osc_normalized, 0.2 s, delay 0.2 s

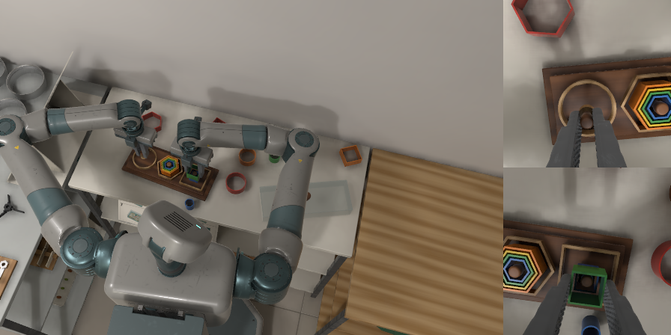R 471 50 81, -1 0 -100, -23 -97 0, 41. L 515 241 75, 0 0 -100, -17 -98 0, 16. Base. Camera -227 -184 1633, 43 2 -90, 14 -99 4

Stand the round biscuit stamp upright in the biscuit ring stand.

[-0.001, 0.000, -0.019, 0.000, 0.000, 0.000, 0.42, -0.001, -0.001, -0.019, 0.000, 0.000, 0.000, 0.81, 0.000, 0.000, 0.000]
